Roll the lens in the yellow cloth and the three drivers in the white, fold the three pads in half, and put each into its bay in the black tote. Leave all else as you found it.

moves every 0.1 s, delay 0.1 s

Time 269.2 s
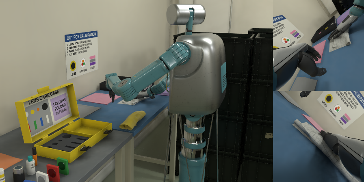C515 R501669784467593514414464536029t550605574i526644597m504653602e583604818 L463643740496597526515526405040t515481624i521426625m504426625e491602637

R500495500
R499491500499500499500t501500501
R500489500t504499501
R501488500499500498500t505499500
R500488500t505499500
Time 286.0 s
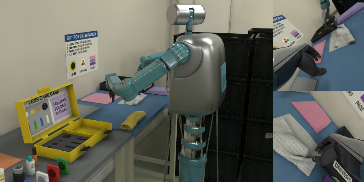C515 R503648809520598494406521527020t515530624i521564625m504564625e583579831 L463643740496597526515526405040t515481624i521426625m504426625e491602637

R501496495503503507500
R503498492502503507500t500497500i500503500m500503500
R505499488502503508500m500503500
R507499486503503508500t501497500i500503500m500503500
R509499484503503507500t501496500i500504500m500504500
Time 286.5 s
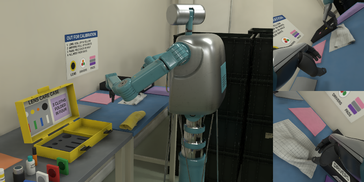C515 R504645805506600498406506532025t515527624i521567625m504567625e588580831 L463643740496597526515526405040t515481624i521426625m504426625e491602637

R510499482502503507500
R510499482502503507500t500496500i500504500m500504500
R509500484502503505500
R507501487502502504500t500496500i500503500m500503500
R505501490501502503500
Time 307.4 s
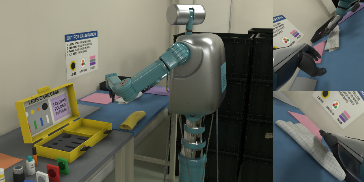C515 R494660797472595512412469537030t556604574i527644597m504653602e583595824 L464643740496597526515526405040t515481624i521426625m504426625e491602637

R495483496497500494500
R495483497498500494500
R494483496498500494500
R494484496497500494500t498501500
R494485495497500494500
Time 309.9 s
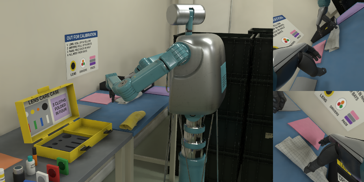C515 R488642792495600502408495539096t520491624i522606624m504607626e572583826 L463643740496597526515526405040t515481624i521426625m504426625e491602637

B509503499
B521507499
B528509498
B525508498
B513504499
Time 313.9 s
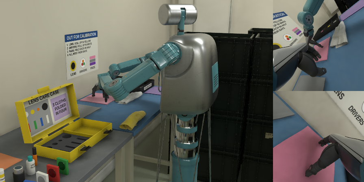C515 R438655792499600501408498539096t515488623i522606624m504606626e530588799 L452643742496597526515526405040t515481624i521426625m504426625e479602639

R500503500
hold
R500501500
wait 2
R500502500t500501501i500498501m500498500
Rt500503501m500497500
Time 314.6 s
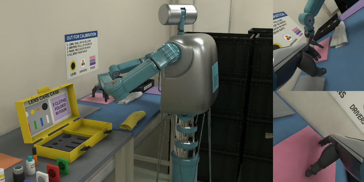C515 R438656792498600501408498539096t515488623i522606624m504606626e530589799 L452643742496597526515526405040t515481624i521426625m504426625e479602639

R500502500t500508502m500499500
Rt500512503i499496501m500498500
Rt500516503i499493502m500497500
Rt500518503i499492502m500495501
Rt501517502i500493502m500495501
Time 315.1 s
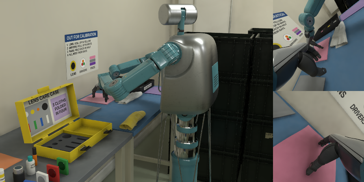C515 R438656792499600501408498539095t515493625i521602625m504605625e530589799 L452643742496597526515526405040t515481624i521426625m504426625e479602639

R500502501500500500500
Rt501510501m500497500
Rt501507500i500499500
Rt501508500i500498500
Rt501512500i500495501m500496500
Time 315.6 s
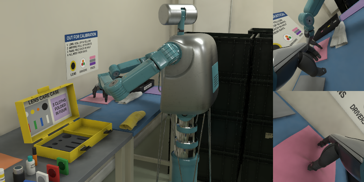C515 R438656792499600500408499539082t515502626i521597627m504601626e530589799 L452643742496597526515526405040t515481624i521426625m504426625e479602639

Rt501514500i500493501m500495500
Rt501513500i500493501m500494500
Rt501514499i500492500m500494500
Ri500493500m500495500
Rm500495500
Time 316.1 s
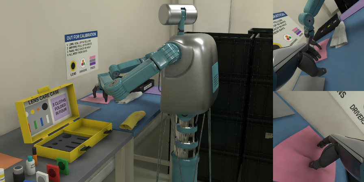C515 R438656792499600500408499539068t515511626i521591628m504595626e530589799 L452643742496597526515526405040t515481624i521426625m504426625e479602639

R500503501t501507499i500495499m500495500
Rt500504499m500495500
Rt500500499i500498499m500497500
Rt500493500i500502499m500499500
Rt500489500i500504499
Rt500488500i500505499
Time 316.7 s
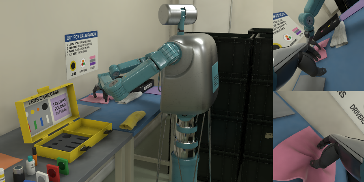C515 R438656792499600501408498539059t515514624i521586626m504590626e530589799 L452643742496597526515526405040t515481624i521426625m504426625e479602639

Rt500487500
Rt500488500i501503500m499501500
Rt500490499
Rt500496499i501500500
Rt500505500i500496500m500498500
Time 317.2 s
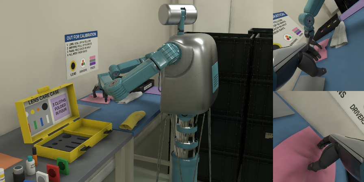C515 R438656792499600501408499539074t515502624i521591625m504590626e530589799 L452643742496597526515526405040t515481624i521426625m504426625e479602639

Rt500513500i499492500m500496499
Rt501518500i499489500m500494499
Rt501515500
Rt501510500i500494500m500495500
Rt500506500m500496501
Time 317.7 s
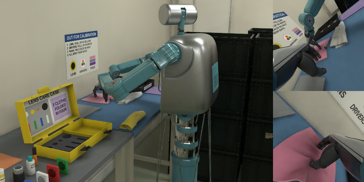C515 R438656792499600500408499539056t515513625i521582625m504585625e530589799 L452643742496597526515526405040t515481624i521426625m504426625e479602639

Rt500504500
Rt500503500m500497500
Ri500499500
Rt500500499i500501500m500500499
R500502501t500496500i500506500m500504500
Rt500492500i500508500m500507500
Rt500492500i500509500m500507501
Rt500491500i500507500m500506501
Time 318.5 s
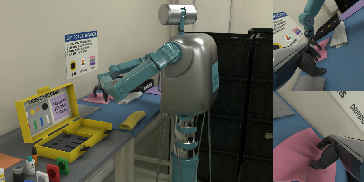C515 R438656792499600500408499539059t515511624i521584625m504585625e530589799 L452643742496597526515526405040t515481624i521426625m504426625e479602639

Rt500492500
Rt500493500i501503500m500503500
Rt500491499i501504499m500505499
Ri501504499m500505499
Rt500490499i500506500m500507500
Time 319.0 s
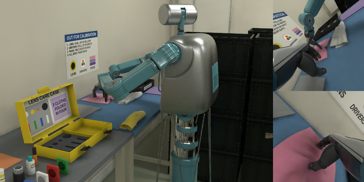C515 R438656792499600501408499539073t515504625i521592625m504591625e530589799 L452643742496597526515526405040t515481624i521426625m504426625e479602639

Ri500503500
Rt500492499i499501500m501505500
Rt500493499i499501500m501505500
Rt500493499i500503501m501507500
Rt500494499i500504500
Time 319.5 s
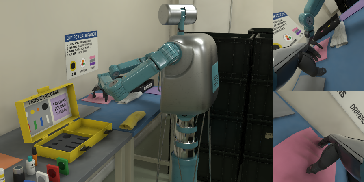C515 R438656792499600501408499539088t515494624i521596625m504598625e530589799 L452643742496597526515526405040t515481624i521426625m504426625e479602639

R500501500t500495499i500504500m500506499
Rt500496499i500505499m500506499
Rt500496499i500506499m499506500
Rt500497499i500506498m499505500
hold
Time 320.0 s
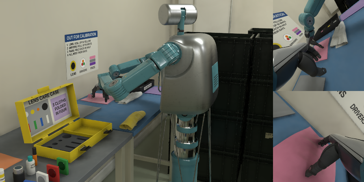C515 R438656792499600501408499539096t515487623i521603625m505606625e530589799 L452643742496597526515526405040t515481624i521426625m504426625e479602639

Rt500500499i500501499m500501499
Ri500499500
Rt500499499i500500501m500502500
Rt500501500
Rm500501501
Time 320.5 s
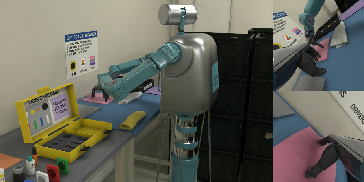C515 R438656792499600501408499539096t515486621i521606624m504609624e530589799 L452643742496597526515526405040t515481624i521426625m504426625e479602639

Rt500502502m500500501
Rm500499500
Rm500499500
Rm500498500
hold
Rt500501500
Rm500498500
Rm500497500
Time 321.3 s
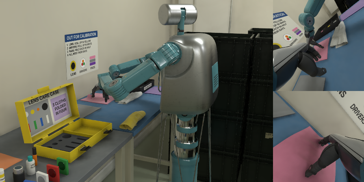C515 R438656792499600501408499539096t515487623i521606624m504608625e530589799 L452643742496597526515526405040t515481624i521426625m504426625e479602639

Rm500497501
hold
Rt500502501
Rt500502500
hold
Rm500498500
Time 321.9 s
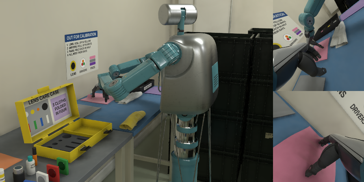C515 R438656792499600501408498539096t515488623i521606624m504607626e530589799 L452643742496597526515526405040t515481624i521426625m504426625e479602639

Rt501502500
Rt501503501
Rt501504501
hold
Rt501504501
hold
Rt500502500
hold
hold
hold
hold
hold
hold
Rt500502501
hold
hold
hold
hold
Rt500501500
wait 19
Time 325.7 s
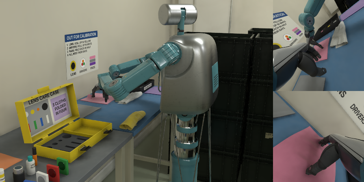C515 R438656792499600501408499539096t516492623i521606624m504606625e530589799 L452643742496597526515526405040t515481624i521426625m504426625e479602639

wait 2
R500497500t500503501i500499501m500497501 L496501500499496500500
R500493500t500505501i500497501m500494500 L491501501498492500500i500499500m500499500
R500490500t499502501i500498501m500496500 L487500501498489499500
R501488500t499499501i500497501 L484500501497487499500t500501500
R501489500t499497501m500501500 L481501501496485499500
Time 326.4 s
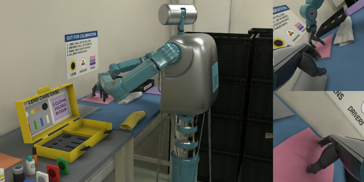C515 R438653792499600501408499539093t515495624i521604625m504601625e530588800 L448643742494597522527523406041t515481624i521425625m504425625e479603640

R500490500t500499500i500496501m500499500 L479502502496483499500i500499500m500499500
R500493498 L478502502496482499500
R500495497t500502500i500497500m500498500 L478501501496482498500t500501500
R500495495500499500500i500499500m500499500 L477501501496482498500
R499495494500498500500t500509502i500495501m500497500 L477501502496482498500
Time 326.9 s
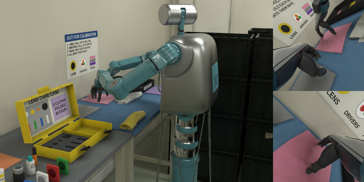C515 R438649791499600501408499539090t515494625i521599626m504600625e530586802 L436644742492599513556515418043t515482624i521424625m504424625e480604648

R499496493500498500500t500504500i500497500m500496500e498495500 L479501502496482498500
R499496491500498500500m500495500 L480501501497483498500i500499500m500499500
R499497491500498500500i500499499m500495500 L482501501498485498500
R500498492500498500500t500501499i500498499m500495500 L484501501498488498500
R499498494t500503500i500497500m500495500 L488501501498491498500
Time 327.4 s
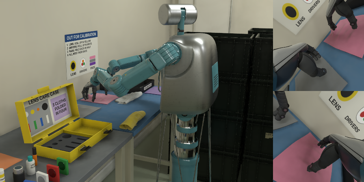C515 R438647787498600501407498536081t515499625i521595626m504594625e530584801 L426645743494600505579507439044t515482624i521424625m504423625e479602659

R499499496500499500500t500504500i500495500m500496500 L492501500499493499500
R500500497i500498500m500499500 L495500500
Rt500509501i500494501m500498500
Rt500499500i501500500m500499500
Rt500505500i500496500m500497500
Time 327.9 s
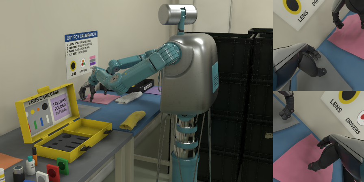C515 R437646785498600501406498534068t515506625i521589626m504590625e529584801 L422645743496600503583505445044t515482624i521423625m504423625e479601663

Rt500498499i500501499m499500500 B500499500
Rt500503500i500499500m500499500 B500491500
Rt500498500i500502500m500501500 B500476500
Rt500498500 L501500502499499500500 B500462500
B501452500
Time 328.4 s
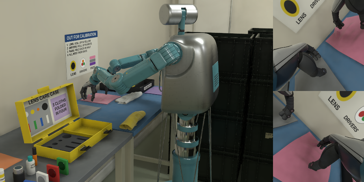C515 R440646791499600501406498534068t515506625i521589626m504589625e531584805 L425645748496600503583506445044t515482624i521423625m504423625e481601667

B501450499
L500500500 B501454500
B501465500
B500480500
hold
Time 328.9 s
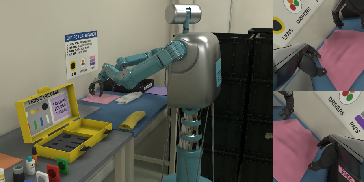C515 R449646815498600500406498535070t515504625i521589626m504589625e541584828 L435645772495600502584505446044t515482624i521423625m504423625e490601691

hold
hold
hold
hold
hold
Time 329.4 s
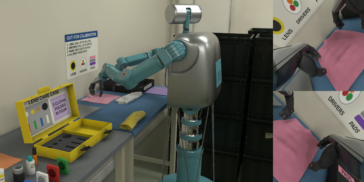C515 R449646814498600501406498535070t515504625i521589626m504589625e541584829 L434645772495600502584505446044t515482624i521423625m504423625e491601692

hold
R499501500t500501500m500499500 L499501500500499500500t500501500
R499502500t500505500i500497500m500498500 L498503501
R499503499t500500499i500501500m500499500 L497504501500498499500
R499504499500499500500t500507500i500496500m500497500 L496504501499498499500t500501500i500499500m500499500
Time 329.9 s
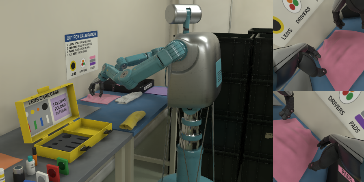C515 R449647814498600501406498535066t515507625i521588626m504588625e541585829 L434646772496600503584505447045t515483624i521423625m504423625e491601693

R498504500t500501500i500498500 L496504501499498499500
R498504500t500505500i500496500m500495500 L496505501499497499500
R498505500t500502500i500496500m500496500 L495505501500497499500
R498505500t500505500i500497500m500499500 L496505502500497499500t501501500
R498505500500499499500t500501500i500499500m500498500 L496506501
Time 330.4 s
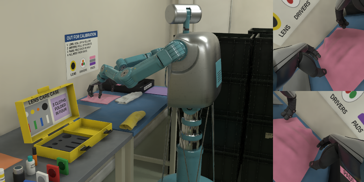C515 R448649814499600501406498534058t515511624i521584626m504583625e540586828 L432649772498600501587502451046t515484624i521423625m504422625e491600696

R498504499i500499500m500499500 L496506501500498500500
R498504499t500506500i500495500m500497500 L496506501499498499500
R499505500t500502500i500498500 L497505501499498499500i500499500m500499500
R499505500t500502500i500499500 L498505501
R500505500t500508499i500495499m500496499 L499505500
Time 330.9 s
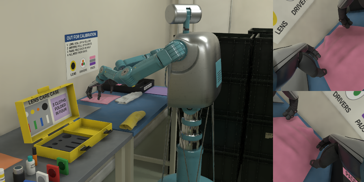C515 R447652814499600500406499533050t516515624i521580626m504581626e539587825 L430652773499600500589501454047t515484624i521422625m504422625e492599700

R500505500t500501500i500498500m500499500 L500505500
R500505500t500505500i500495500m500497500 L500505500500499500500
R500505499t500496500i500501500m500500501 L500505500
R500505500 L500505500
R500504500m500501500 L500505500
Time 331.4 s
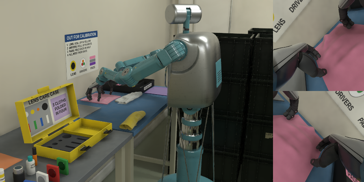C515 R447654814499600500406499533044t516518624i521577625m504578626e539588824 L430654773499600500589501455048t515484624i521422625m504421625e493599701

R500504500 L500504500
R500503500t500499500 L500503500
R500503500 L500503500
hold
Lt500501500
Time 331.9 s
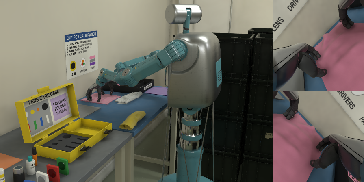C515 R447656814499600501406499533047t515516624i521577625m504578625e539589823 L430656773499600500589501455047t515484624i521422625m504422625e493599702

Rt500501500i500498500m500498500 Lt500499500i500502500m500502500
Rt500504500 Lt500496500m500501500
Rt500508500i500495500m500497500 Lt500494500i500503500
Rt500512499i500493499m500496499 Li500503500m500501500
Rt501513498i500492499m500495499 Li500503500m500502500
Rt501512498i500493499m500494499 Lt500495500i500503500m500503500
Rm500495500
Ri500497500m500495500 Li500503500m500503500
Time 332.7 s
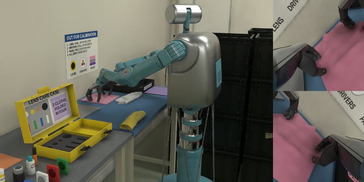C515 R447656814499600501406499533027t516529623i521568624m504573624e539589823 L430656773499600500589501455043t515482625i521425625m504423625e493600702

Rt500502500i500497500m500496500 Lt500494499m500503500
Ri500498500m500496500 Li500503500
Rt500502500i500497500m500496500 Lt500494499m500503500
Rt500503500i500497500m500496500 Li500503499
Rt500504499i500496499m500495499 Lt500496500
Rt500507499i500494499m500494499 Lm500503500
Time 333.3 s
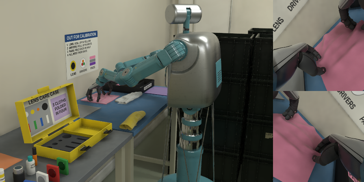C515 R447656814499600501406499533020t516532623i521565624m504569625e539589823 L430656773499600500589501455036t515478624i521428625m504425625e493599702

Rt500508498i500494499m500494499 Li500502500
Rt500509498i500494499m500495499 Lt500496499
Rt500509497i499493498m500494499 Li500502500m500503499
hold
Rt501509497i500492498m500495499
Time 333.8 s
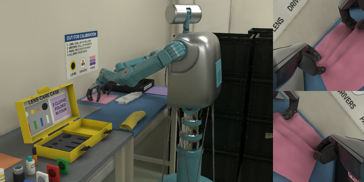C515 R447656814499600501406499533006t516540621i521559624m504563624e539589823 L430656773499600500589501455032t515475624i521430625m504427625e493600702

Rt501510497i500492498m500496499
Rt501513496i500490497m500495499 Lm500502500
Rt501515494i499488496m500494498
Rt502517493i499486495m501493498 Lt500498500
Rt502518492 Li500502500
Rt502519491i499485494m501493497
Rt502520491i499484494m500493497 Lt500497500m500502500
hold
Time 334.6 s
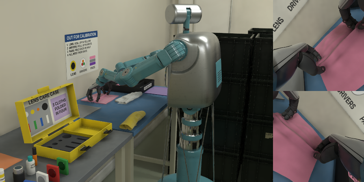C515 R447656814499600501406499533002t516541622i520558624m505558624e539589823 L430656773499600500589501455030t515474624i521431625m504428625e493600702

Rt502521491m500492497 Li500502500
R500501501i501483493 Lm500503500
Lt500497500
Rt502522490m500492497 Li500502500
Lt500496499m500503499
Ri497483493 Li500503499
Rm501492496 Lt501493498i500504499m500504499
Rt501523490 Lt501486497i500509498m500506499
